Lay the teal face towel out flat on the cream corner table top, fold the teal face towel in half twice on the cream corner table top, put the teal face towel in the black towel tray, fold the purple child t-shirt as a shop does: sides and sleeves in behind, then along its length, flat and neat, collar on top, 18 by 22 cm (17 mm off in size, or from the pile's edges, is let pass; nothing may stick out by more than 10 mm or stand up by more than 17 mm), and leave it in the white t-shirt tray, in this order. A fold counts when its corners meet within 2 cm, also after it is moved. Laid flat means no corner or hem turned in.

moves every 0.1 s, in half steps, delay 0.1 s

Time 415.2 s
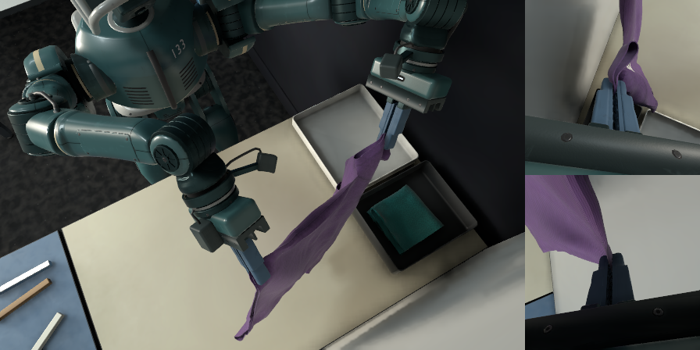C566 R497639271541567438558428462003e410631331 L548643325483581444442537572003e544646411

hold
hold
hold
hold
hold
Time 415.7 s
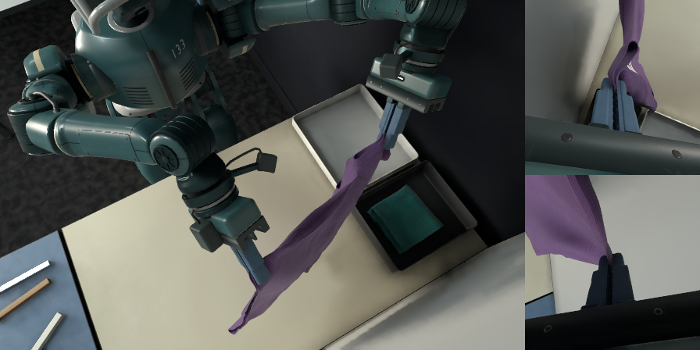C566 R497638271541567438558428462003e410631331 L548643325483581444442537572003e544646411

hold
hold
hold
hold
hold
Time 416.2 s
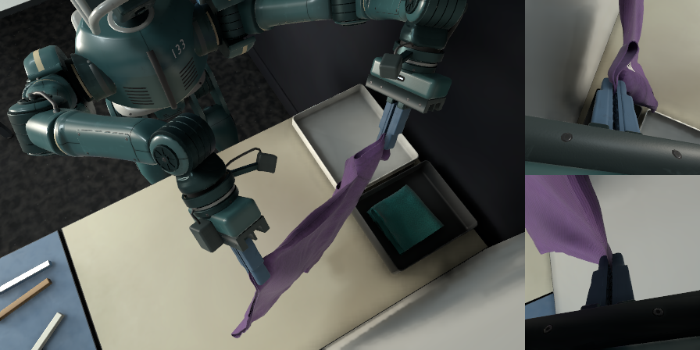C566 R497638271541567438558428462003e410631331 L548643325483581444442537572003e544646411

hold
hold
hold
hold
hold
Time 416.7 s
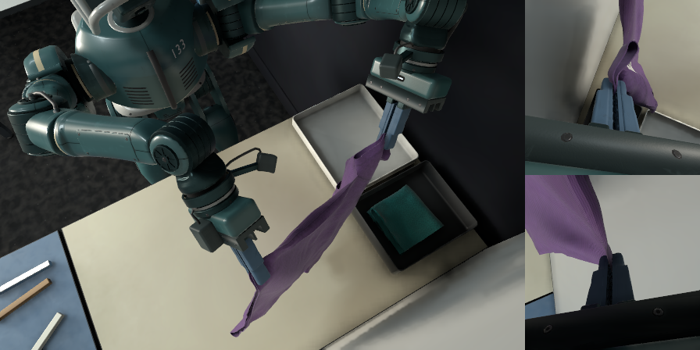C566 R497638271541567438558428462003e410631331 L548643325483581444442537572003e544646411

hold
R507504498 L507506498500498500500
R518510494499500502500 L514512496503496500500
R529516490 L522522495504496498500
R533522488499502502500 L525530495504494498500
R528526492499502502500 L521536497503494500500
